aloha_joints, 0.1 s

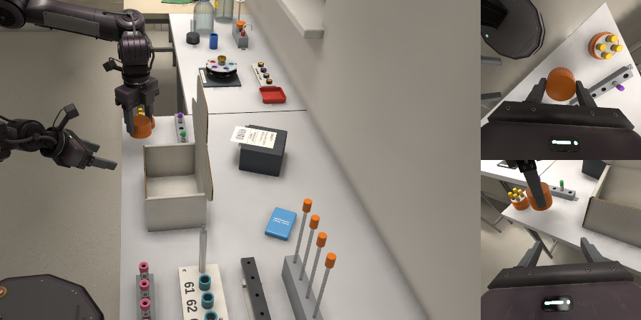R joints 2 15 -85 80 41 -24 -155, 314 94 62, 68 40 -62, 50 -86 0, 78. L joints 6 19 -13 83 -74 -69 39, 408 202 84, 1 -1 -100, 72 69 0, 58. Torso joints 945. Base. Camera 427 -865 776, 19 77 -60, 98 -19 7
[0.106, 0.326, -0.233, 1.446, -1.292, -1.210, 0.685, 0.53, 0.041, 0.264, -1.477, 1.393, 0.714, -0.411, -2.711, 0.71, 0.945, 0.000, 0.000, 0.000]

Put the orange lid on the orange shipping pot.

[0.056, 0.157, 0.067, 1.474, -1.342, -1.416, 0.863, 0.44, 0.041, 0.264, -1.476, 1.390, 0.713, -0.409, -2.709, 0.71, 0.946, 0.000, 0.000, 0.000]
